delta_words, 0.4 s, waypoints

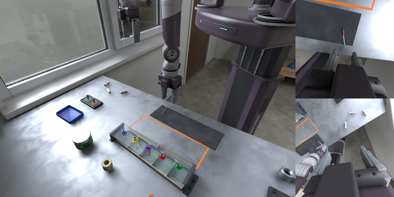R -84 193 752, -1 100 0, -52 0 85, 94. L 81 443 613, 0 100 -1, -76 0 65, 47. Camera 484, -3 58 81, 100 4 0

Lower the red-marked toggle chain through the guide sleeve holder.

R right 0 L left 1 down 31 near 6 tipaway 0 close 28
